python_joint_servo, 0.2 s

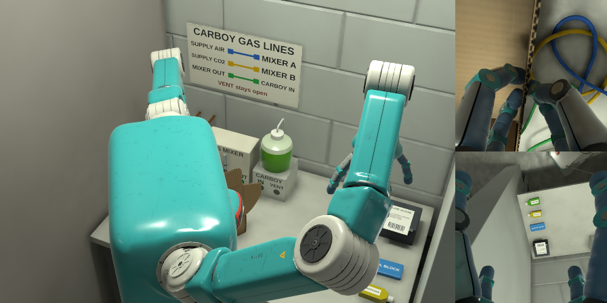R joints 127 63 -75 86 131 -116 -28, 362 -212 708, 0 0 -100, 0 100 0, 126, tips 0 -73 123, 72 0 123, 0 72 123, -72 0 123. L joints 13 91 -95 125 14 -34 68, 70 454 57, -1 -1 -100, -97 25 0, 3, tips 0 -2 120, 14 0 123, 0 -18 123, -9 0 121. Torso joints 629. Base. Camera -12 -948 1426, 12 77 -63, 99 -16 -2
right.servo_j([2.216, 1.092, -1.309, 1.506, 2.281, -2.017, -0.495])
right.gripper.move(0.126)
right.move_thumb(0.000, -0.073, 0.123)
right.move_index(0.072, 0.000, 0.123)
right.move_middle(0.000, 0.072, 0.123)
right.move_ring(-0.072, 0.000, 0.123)
left.servo_j([0.224, 1.581, -1.657, 2.176, 0.240, -0.590, 1.181])
left.gripper.move(0.003)
left.move_thumb(0.000, -0.002, 0.120)
left.move_index(0.014, 0.000, 0.123)
left.move_middle(0.000, -0.018, 0.123)
left.move_ring(-0.009, 0.000, 0.121)
torso.move(0.629)
base.move(0.000, 0.000, 0.000)

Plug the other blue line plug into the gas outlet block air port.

right.servo_j([2.217, 1.090, -1.309, 1.504, 2.281, -2.017, -0.495])
left.servo_j([0.228, 1.601, -1.651, 2.128, 0.276, -0.530, 1.190])
left.gripper.move(0.000)
left.move_thumb(0.000, -0.022, 0.102)
left.move_index(0.002, 0.000, 0.117)
left.move_middle(0.000, -0.001, 0.115)
left.move_ring(0.003, 0.000, 0.114)
